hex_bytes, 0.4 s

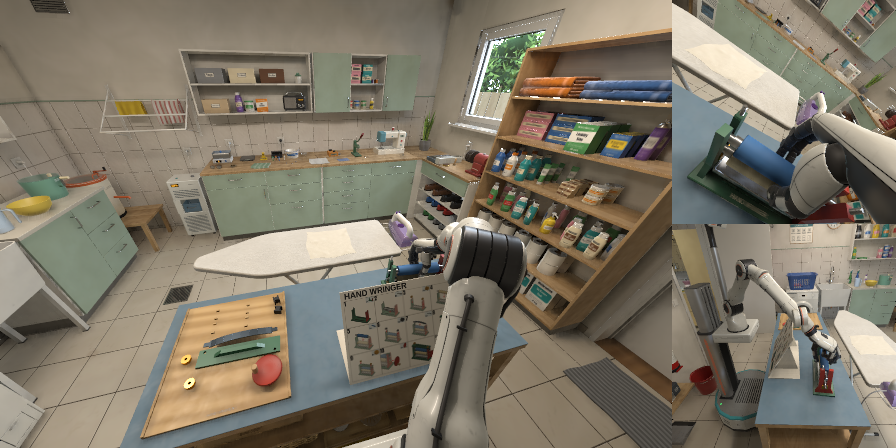R 362 687 737, 0 100 0, -12 0 99, 49, tips 21 32 177, 34 102 178, 9 103 178, -14 60 81, -31 58 74. Base. Camera 816, 0 53 85, 100 0 0

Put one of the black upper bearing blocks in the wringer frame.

8018076F0800800800A568008008008008008008008008008037EA8568007F484D800800800
